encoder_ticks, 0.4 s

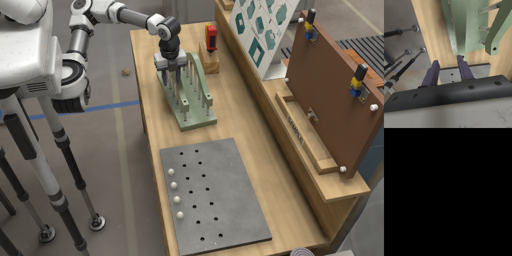R joints -82 109 74 124 66 92 40, 599 99 223, 0 0 -100, 100 8 0, 40. Torso joints 632. Camera 448 -966 1079, 15 68 -72, 98 -21 0
1119,3286,2890,3455,2797,3099,2505,40,632

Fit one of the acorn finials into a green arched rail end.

1247,3267,2921,3545,2827,3050,2324,40,632
